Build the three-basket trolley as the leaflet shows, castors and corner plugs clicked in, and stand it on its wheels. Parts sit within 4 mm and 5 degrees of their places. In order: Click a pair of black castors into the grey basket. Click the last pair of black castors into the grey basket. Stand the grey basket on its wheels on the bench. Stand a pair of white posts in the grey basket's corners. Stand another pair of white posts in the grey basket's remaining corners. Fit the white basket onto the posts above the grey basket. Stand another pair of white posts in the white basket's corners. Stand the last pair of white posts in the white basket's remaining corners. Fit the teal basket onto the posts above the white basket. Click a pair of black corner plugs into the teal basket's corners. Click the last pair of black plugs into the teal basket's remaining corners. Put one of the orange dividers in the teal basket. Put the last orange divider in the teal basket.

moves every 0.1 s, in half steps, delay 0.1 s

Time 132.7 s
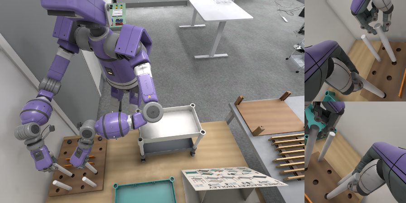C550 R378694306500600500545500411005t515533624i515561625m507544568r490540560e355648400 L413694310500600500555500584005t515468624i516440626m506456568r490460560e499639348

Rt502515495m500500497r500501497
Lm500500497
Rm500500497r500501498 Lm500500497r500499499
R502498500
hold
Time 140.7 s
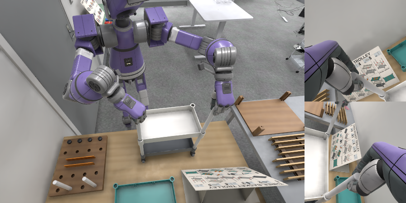C550 R484628333500600500592500460005t516533624i516561625m507545563r490543555e411625368 L565628344500600500488500599005t516468624i516440625m506455562r490457556e576608435

R500506500
R500504500 L500504500
R500504500 L500504500
R500506500 L502506501
R500500500 L500500500
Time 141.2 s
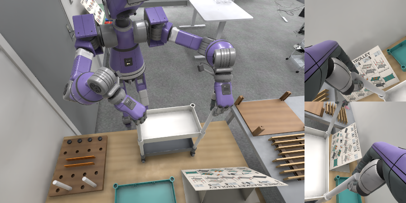C550 R484630333500600500592500460005t516533624i515561625m507545563r490543555e410626369 L565629344500600500488500599005t516468624i516440625m506455562r490457556e576609436

hold
hold
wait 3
R498486499 L500490500
R498474499499498502500 L500480500
R500478500 L500480500
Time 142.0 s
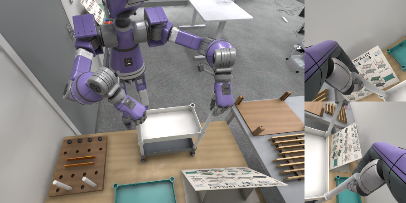C550 R484629333500600500592500460005t516533624i515561625m507545563r490543555e410626368 L565629344500600500488500599005t516468624i516440625m506455562r490457556e576609436

hold
hold
hold
hold
R502504501 L502504501
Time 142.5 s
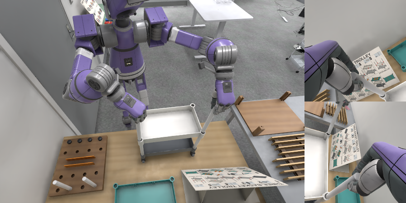C550 R484626332500600500592500461005t516533624i515561625m507545563r490543555e411624368 L565626344500600500488500599005t516468624i516440625m506455562r490457556e575608435

R502508501 L503508502
R502512501 L503512502
R502512501 L502510501
R500510500 L500510500
R500506500 L500508500
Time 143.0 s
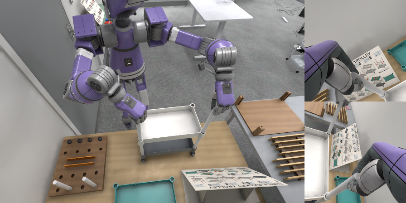C550 R485628333500600500592500461005t516533624i515561625m507545563r490543555e411625368 L566628344500600500488500599005t516468624i516440625m506455562r490457556e576609436

R500506500 L500506500
R500506500 L500504500
L500504500
R500504500 L500504500
R500506500 L500506500
